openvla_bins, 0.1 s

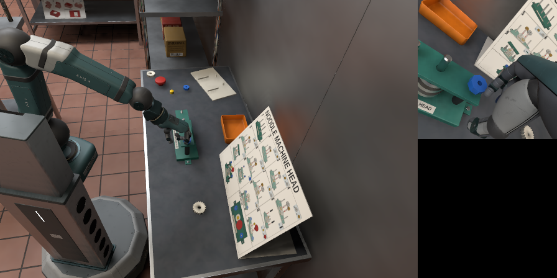R -115 8 1035, -7 67 74, 100 6 3, 25, tips 15 19 124, 15 75 125, 6 43 74. Base. Camera 883, 7 -68 -73

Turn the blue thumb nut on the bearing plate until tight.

126 126 130 128 127 127 61 128 128 128 128 128 128 128 128 128 128 128 128
